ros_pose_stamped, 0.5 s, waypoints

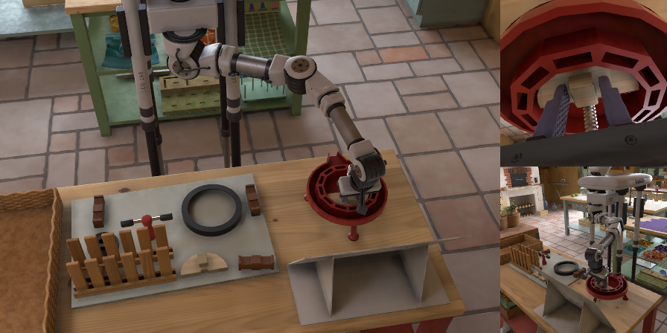R 676 427 106, -33 0 -94, 1 -100 0, 35. Base. Camera 1698 -50 1439, -66 11 -74, 16 99 0
pose: {position: {x: 0.6760, y: 0.4274, z: 0.1056}, orientation: {x: -0.986, y: -0.004, z: 0.169, w: 0.001}}
gripper: {position: 0.0350}
base: {forward: 0.0000, left: 0.0000, turn_left: 0.000}

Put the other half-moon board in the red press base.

pose: {position: {x: 0.6827, y: 0.4240, z: 0.1275}, orientation: {x: -0.986, y: -0.003, z: 0.169, w: 0.001}}
gripper: {position: 0.0422}
base: {forward: -0.0001, left: -0.0001, turn_left: 0.000}
